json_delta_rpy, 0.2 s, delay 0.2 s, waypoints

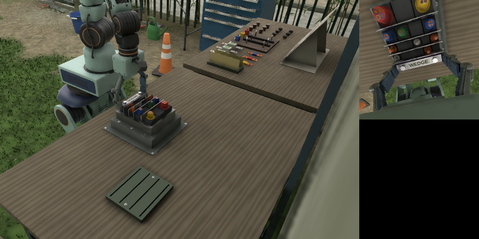R 279 -109 97, 0 0 -100, -5 -100 0, 118. Base. Camera 852 -767 660, -39 70 -60, 85 52 5

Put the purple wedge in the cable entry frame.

{"arm": {"position": {"x": 0.0, "y": 0.0, "z": -6.0}, "rotation": {"roll": 0.1, "pitch": 0.1, "yaw": 0.7}, "grip": 0.90}, "base": {"forward": -0.2, "left": 0.2, "turn_left": 0.0}}
